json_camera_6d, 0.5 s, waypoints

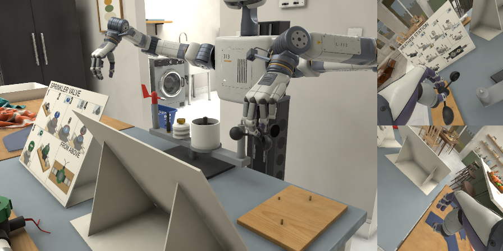R -347 -209 1288, 2 96 29, -61 24 -75, 37, tips 15 21 124, 24 73 125, 7 73 125, -10 40 66, -22 39 59. L 167 9 748, 2 96 29, 73 -21 65, 14, tips 16 -32 124, 23 -59 125, 6 -61 125, -10 -42 56, -22 -41 51. Camera 417, -3 -96 -29
{"right": {"position": [-0.347, -0.209, 1.288], "rotation": [0.789, 0.161, -0.593, -0.614, 0.245, -0.750], "gripper": 0.037, "thumb": [0.015, 0.021, 0.124], "index": [0.024, 0.073, 0.125], "middle": [0.007, 0.073, 0.125], "ring": [-0.010, 0.040, 0.066], "little": [-0.022, 0.039, 0.059]}, "left": {"position": [0.167, 0.009, 0.748], "rotation": [-0.684, -0.193, 0.704, 0.729, -0.214, 0.650], "gripper": 0.014, "thumb": [0.016, -0.032, 0.124], "index": [0.023, -0.059, 0.125], "middle": [0.006, -0.061, 0.125], "ring": [-0.010, -0.042, 0.056], "little": [-0.022, -0.041, 0.051]}}

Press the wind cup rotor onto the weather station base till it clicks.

{"right": {"position": [-0.347, -0.209, 1.288], "rotation": [0.789, 0.161, -0.593, -0.614, 0.245, -0.750], "gripper": 0.038, "thumb": [0.014, 0.020, 0.124], "index": [0.024, 0.073, 0.125], "middle": [0.007, 0.073, 0.125], "ring": [-0.010, 0.041, 0.066], "little": [-0.021, 0.039, 0.059]}, "left": {"position": [0.145, -0.062, 0.818], "rotation": [-0.539, -0.234, 0.809, 0.842, -0.177, 0.510], "gripper": 0.000, "thumb": [0.016, -0.050, 0.118], "index": [0.022, -0.052, 0.122], "middle": [0.005, -0.051, 0.121], "ring": [-0.010, -0.043, 0.056], "little": [-0.021, -0.041, 0.051]}}
